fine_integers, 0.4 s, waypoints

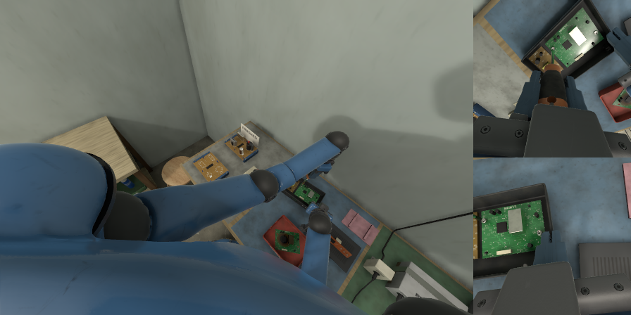R 445 -290 846, 62 -27 -74, -40 -92 0, 2. L 548 -206 970, 0 0 -100, -97 -22 0, 33. Base. Camera 98 21 1622, 54 17 -83, 30 -95 0
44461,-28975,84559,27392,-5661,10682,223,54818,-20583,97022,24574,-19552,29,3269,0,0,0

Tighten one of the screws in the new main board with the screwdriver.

44427,-28956,84553,27415,-5665,10637,0,54643,-20754,97018,30687,-6778,22,2299,-5,1,-1
